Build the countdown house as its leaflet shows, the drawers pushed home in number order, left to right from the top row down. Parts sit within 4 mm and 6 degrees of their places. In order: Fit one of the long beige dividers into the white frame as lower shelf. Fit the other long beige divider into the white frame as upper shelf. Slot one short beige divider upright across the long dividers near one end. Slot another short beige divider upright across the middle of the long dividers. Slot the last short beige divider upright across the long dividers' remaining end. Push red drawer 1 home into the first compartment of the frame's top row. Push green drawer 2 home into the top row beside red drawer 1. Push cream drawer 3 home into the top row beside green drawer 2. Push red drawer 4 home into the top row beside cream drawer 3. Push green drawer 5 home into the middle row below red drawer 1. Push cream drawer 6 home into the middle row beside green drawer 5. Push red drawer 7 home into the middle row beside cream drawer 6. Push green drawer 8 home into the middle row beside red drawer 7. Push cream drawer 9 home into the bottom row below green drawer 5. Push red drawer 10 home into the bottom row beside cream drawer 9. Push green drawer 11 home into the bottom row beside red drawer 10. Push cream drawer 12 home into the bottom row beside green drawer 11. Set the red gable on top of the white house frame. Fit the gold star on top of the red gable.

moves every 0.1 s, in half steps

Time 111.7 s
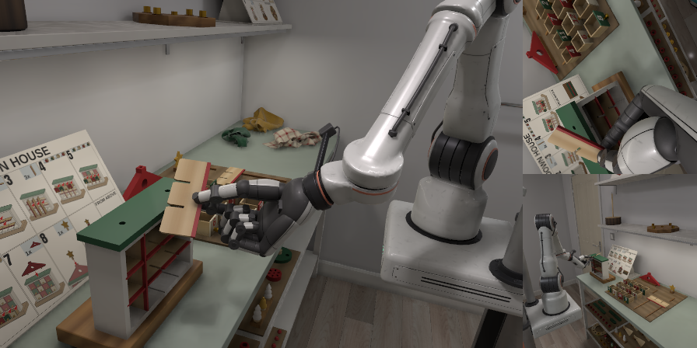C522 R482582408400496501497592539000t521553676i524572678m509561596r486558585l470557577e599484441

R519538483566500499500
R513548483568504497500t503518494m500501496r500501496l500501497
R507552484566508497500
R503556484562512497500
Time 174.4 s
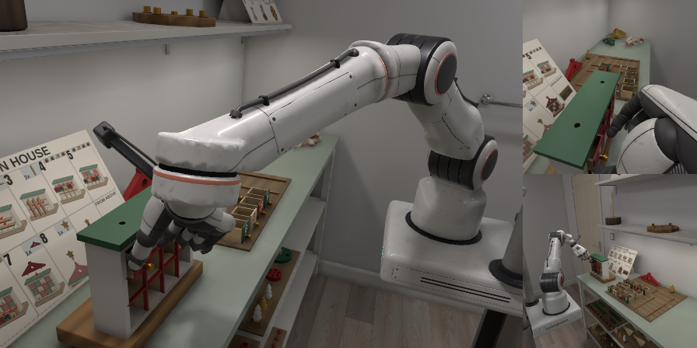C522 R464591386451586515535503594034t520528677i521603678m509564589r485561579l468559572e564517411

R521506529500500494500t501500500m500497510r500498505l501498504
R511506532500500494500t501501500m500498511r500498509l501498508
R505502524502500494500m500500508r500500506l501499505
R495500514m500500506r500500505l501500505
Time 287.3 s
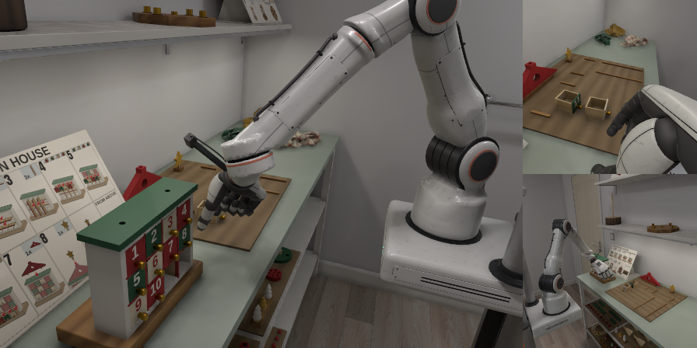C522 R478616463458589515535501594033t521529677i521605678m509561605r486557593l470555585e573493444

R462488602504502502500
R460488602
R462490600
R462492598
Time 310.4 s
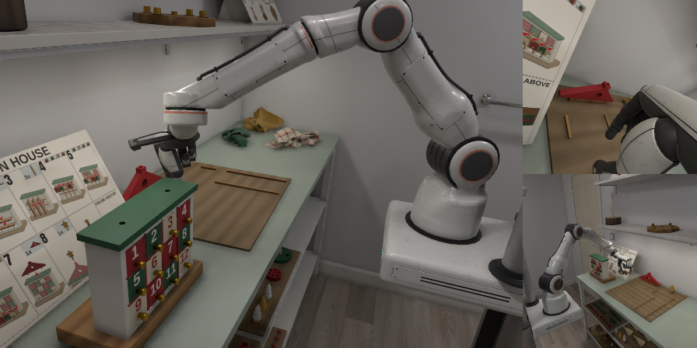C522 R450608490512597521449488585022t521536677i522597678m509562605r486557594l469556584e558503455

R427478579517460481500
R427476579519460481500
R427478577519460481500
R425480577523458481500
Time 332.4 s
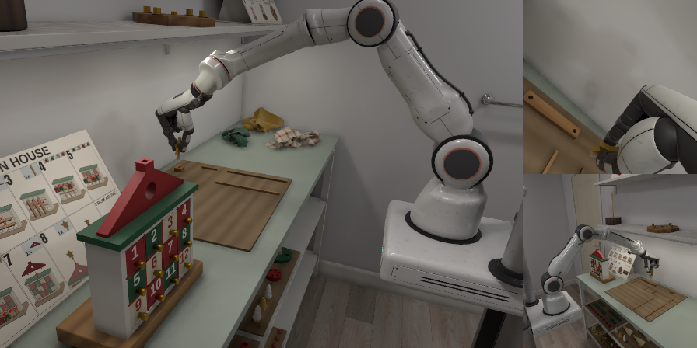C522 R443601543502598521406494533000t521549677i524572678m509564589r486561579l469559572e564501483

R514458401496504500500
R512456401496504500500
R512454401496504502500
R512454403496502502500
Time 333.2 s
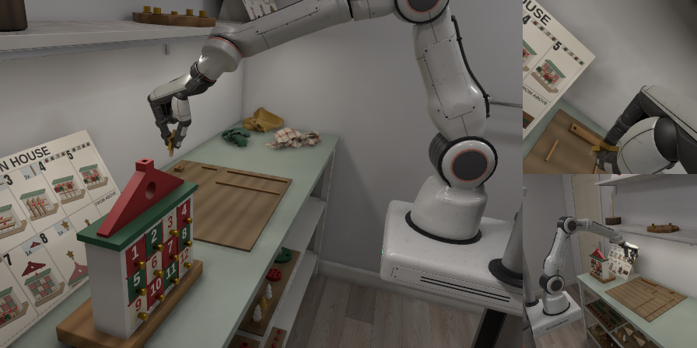C522 R447582498497599516408491538000t521549677i524572678m509564589r486561579l469559572e579488465

R512454403496504502500
R512454403496504502500
R510456404496502502500
R510454404496502502500
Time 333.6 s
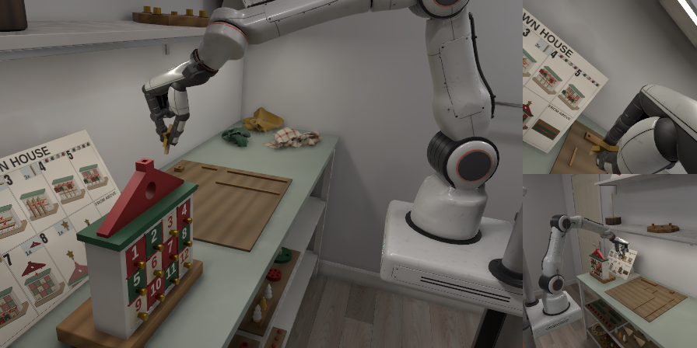C522 R450572476495599514409489541000t521549677i524572678m509564589r486561579l469559572e585486460

R512454403496504502500
R512454403496504502500
R512452401494502502500
R512454403496502502500
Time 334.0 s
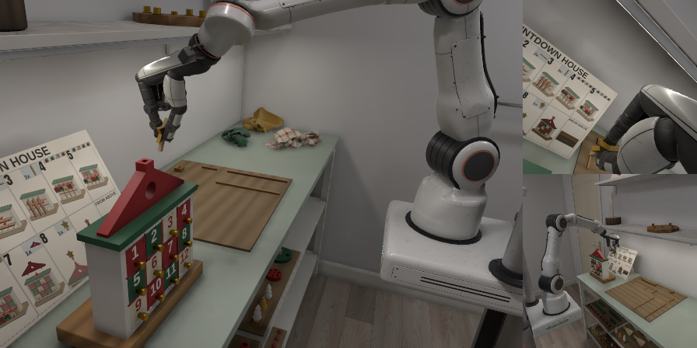C522 R451564458493599512411488543000t521549677i524572678m509564589r486561579l469559572e589484455

R512454405496504502500
R510454402496504502500
R510454402496502502500
R512458403496502502500
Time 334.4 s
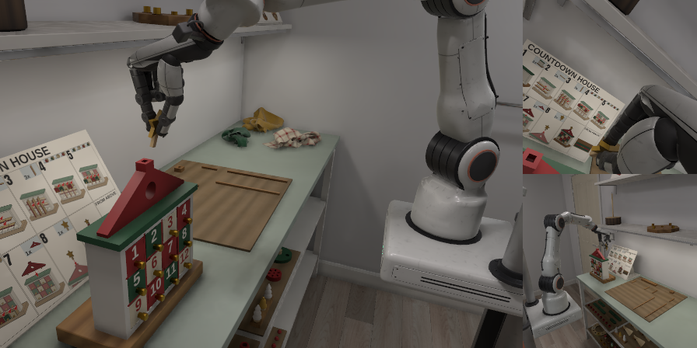C522 R453554436490599510412486546000t521549677i524573678m509564589r486561579l469559572e589485450

R512460407496502502500
R511470416496502502500
R509482426496502502500
R508502450496502502500
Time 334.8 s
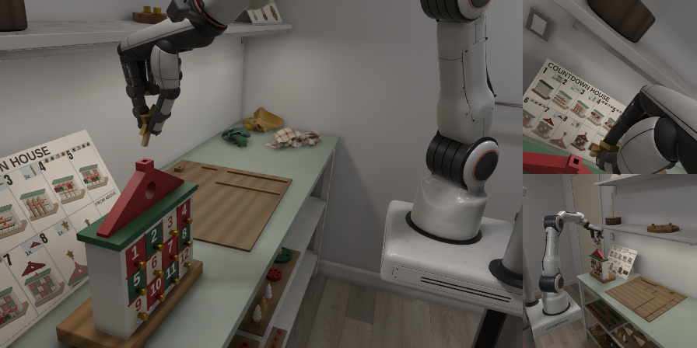C522 R456547415488599509414485548000t521549677i524573678m509564589r486561579l469559572e587487444

R505516472496502502500
R504518492
R502510500
R502502502
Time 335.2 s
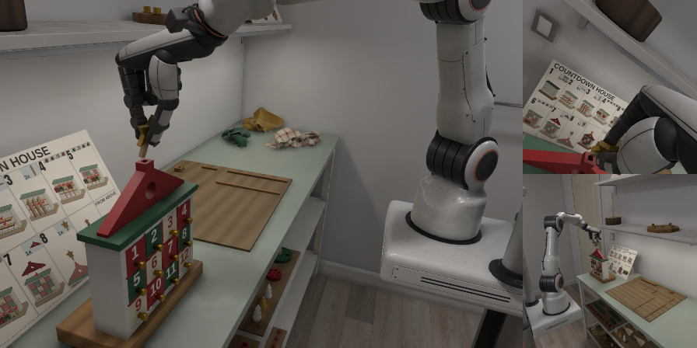C522 R456550411487599507414485549000t521549677i524573678m509564589r486561579l469559572e586487443

hold
hold
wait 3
R504498506
hold
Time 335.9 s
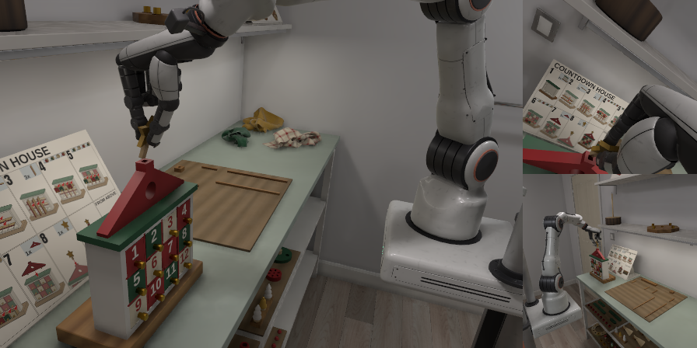C522 R456550411487599507414485549000t521549677i524573678m509564589r486561579l469559572e587487443

hold
hold
hold
R504500500502496504500
R506504500502494506500
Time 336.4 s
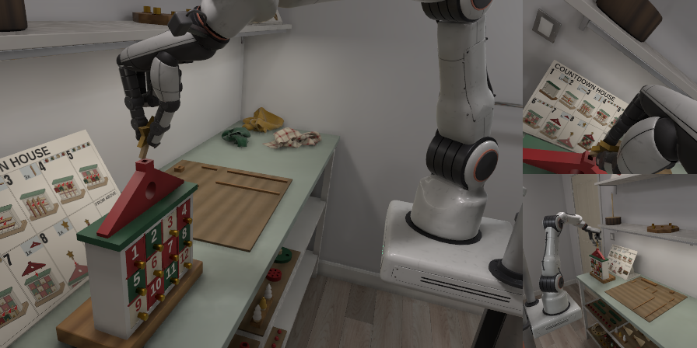C522 R456551411486599508413484547000t521549677i524573678m509564589r486561579l469559572e587487444

R506504500
R504502502500498502500
R502502502
hold
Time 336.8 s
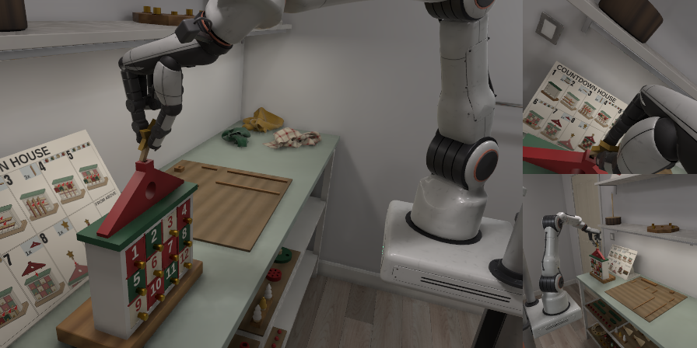C522 R456552411484598508413482546000t521549677i524573678m509564589r486561579l469559572e589486444

R506500504
R508502504
R508500504
R508500504
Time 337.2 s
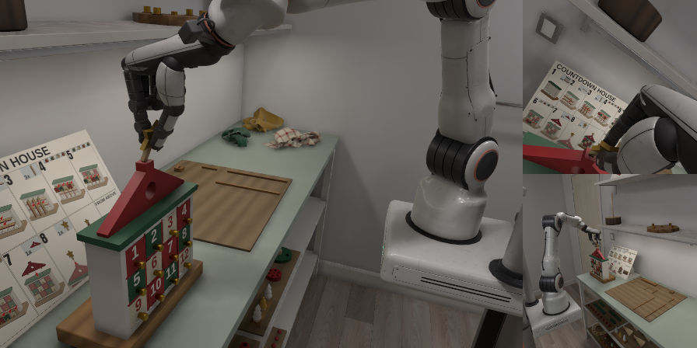C522 R457552411484598508413482546000t521549677i524573678m509564589r486561579l469559572e589486445

R506502504500500498500
R502502502502500494500
R496502500507498486500
R490504496511498480500
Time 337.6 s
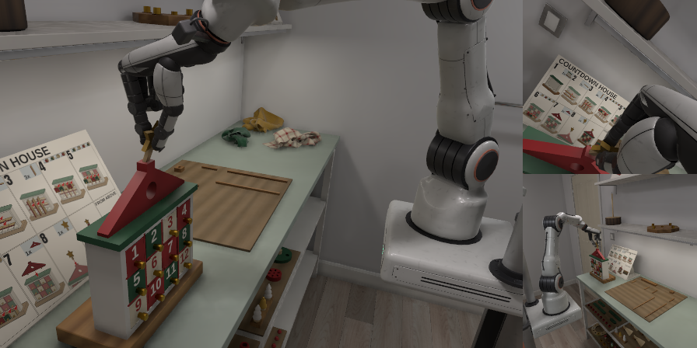C522 R457553411491599511412487545000t521549677i524572678m509564589r486561579l469559572e587487443

R486502495511498480500
R486502495509498480500
R488502496509498482500
R490504496507498484500
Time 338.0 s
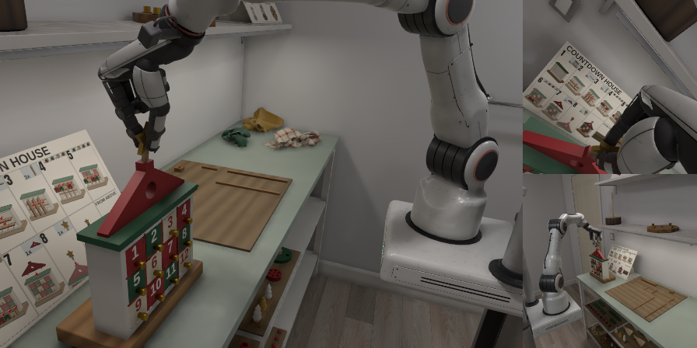C522 R455553410505598518410497543000t521549677i524572678m509564589r486561579l469559572e576493438

R492504496507500486500
R494506498506500488500
R498506498
R502506502
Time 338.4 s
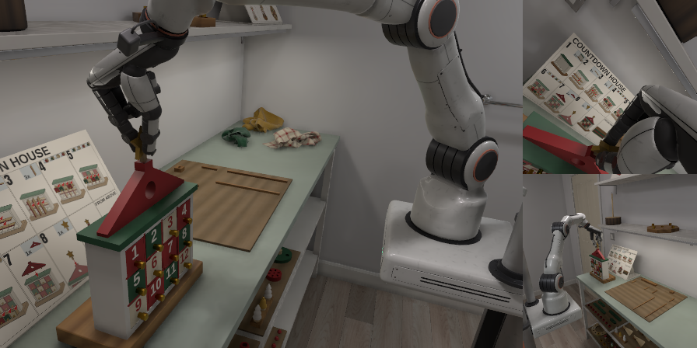C522 R453555410513597521410502543000t521549677i524573678m509564589r486561579l469559572e569498434

R504506502
R502506502
hold
R502498502
hold
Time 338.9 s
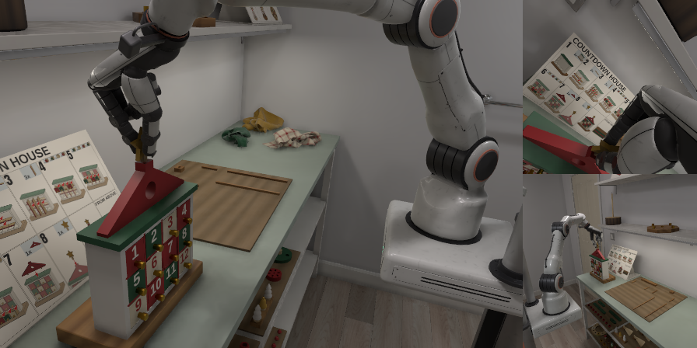C522 R453556410512597521410502543000t521549677i524572678m509564589r486561579l469559572e569498434

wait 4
Ri501492497
Rt502507498i501496499
Rt500499500i500501500
Rt500499500
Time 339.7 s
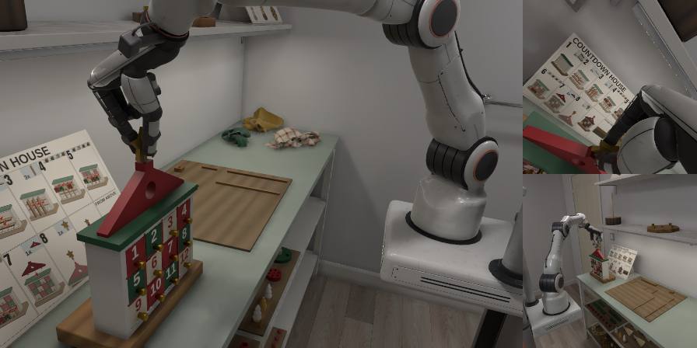C522 R453556410512597521410502543000t521548677i524573678m509564589r486561579l469559572e569498435

Rt500499500i499502501
Rt500499499i499504501
Rt500498499i499505501
Rt500493500i498513500m500497505r500499502l500499502
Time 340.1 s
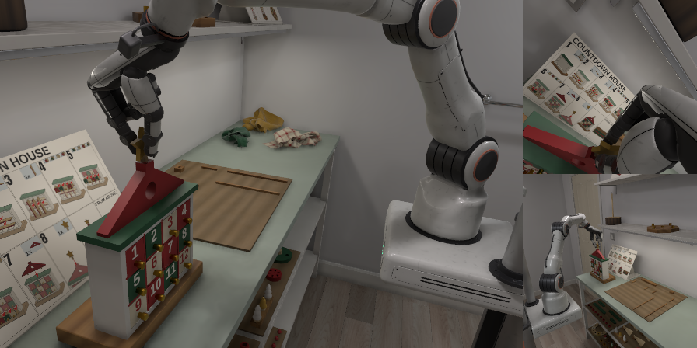C522 R453556410512597521410502543004t521545676i523576679m509564589r486561579l469559572e569498435

Rt501489500i499512499m500499505r500497509l501497508
Rt500486500i498520501m500498511r500498507l501498506
Rt500491500i499514500m500500506l502497506
Rt500497500m500497506r500497505l501498504
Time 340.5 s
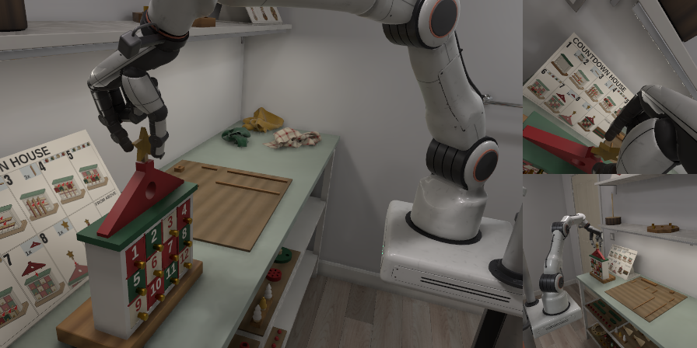C522 R453556410512597521410502543026t521531677i521596679m509562599r486558587l470555579e569498435

Rt500502500m500499505r500497505l501498504
Rt500504500
Rt500504500r500501502l500501502
Rm499501502r500501502
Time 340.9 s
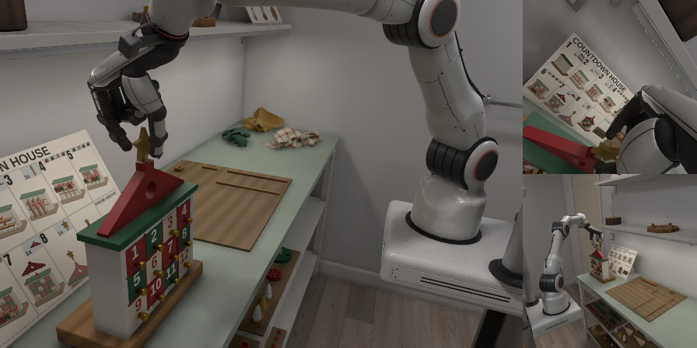C522 R453556410512597521410502543022t521535677i521598678m509560603r486556592l470555583e569498435

R504496502t500501500m499501502l500501502
Rr500501502
R504494502m500501501
R502488502
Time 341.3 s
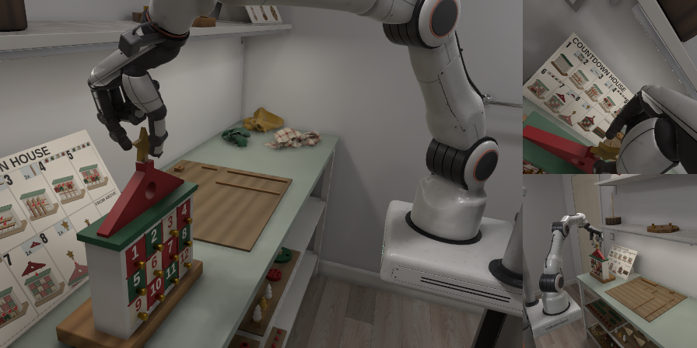C522 R454555410512597521410502543022t521536677i522598678m509561605r486557594l469555585e570498435

R502478502
R504466502
R504452500
R506440504
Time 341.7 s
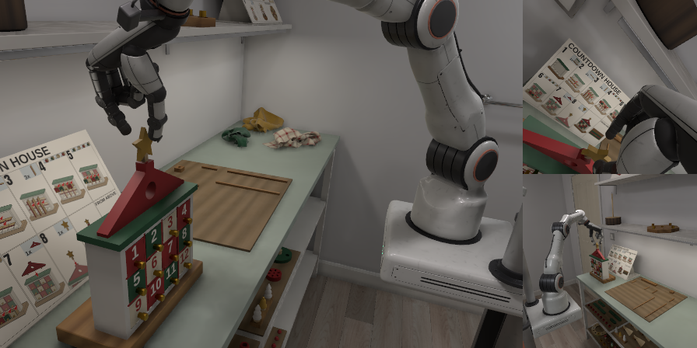C522 R454547410512597521410502543022t521536677i522598678m509562605r486557594l469555585e569499434

R508440508
R519446525
R536458545
R551466564
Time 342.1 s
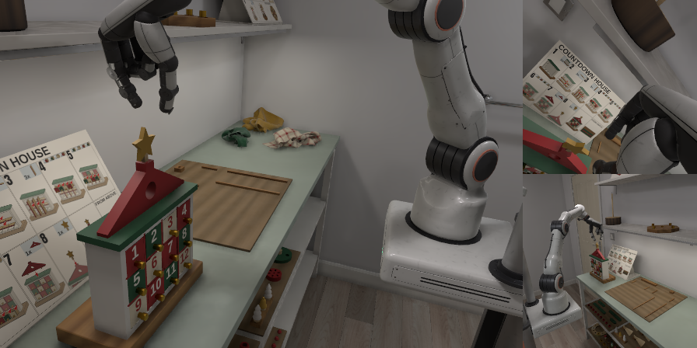C522 R459537416512597521410502543022t521536677i522598678m509562605r486557594l469555585e572495437

R559476576
R561484576
R557490570
R544492554
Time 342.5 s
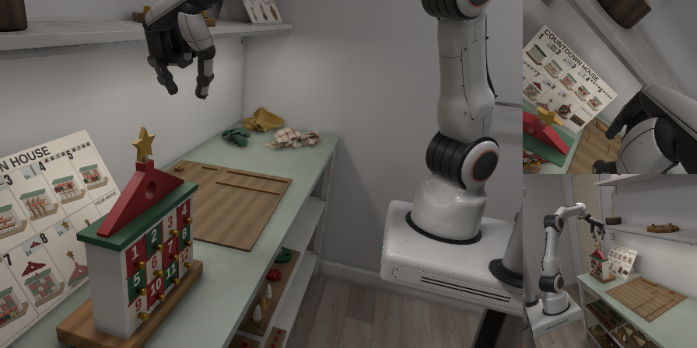C522 R471534432512597520410502543022t521536677i522598678m509562605r486557594l469555585e589485447

R527494533
R513496516
hold
hold
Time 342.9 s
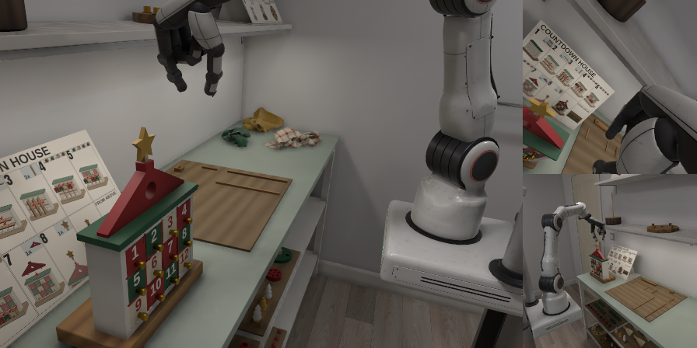C522 R473533435512597521410502543022t521536677i522598678m509562605r486557594l469555585e593484450

hold
hold
hold
hold
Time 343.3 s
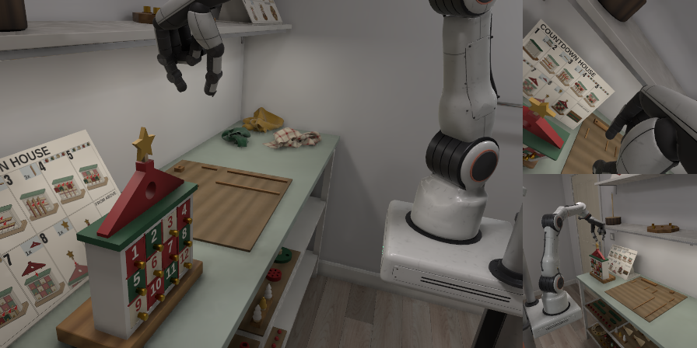C522 R473533435512597521410502543022t521536677i522598678m509562605r486557594l469555585e592484450

hold
hold
hold
hold
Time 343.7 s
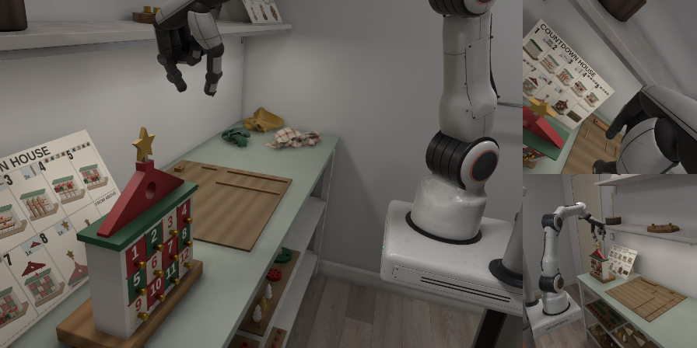C522 R473533435512597521410502543022t521536677i522598678m509562605r486557594l469555585e592484450

done
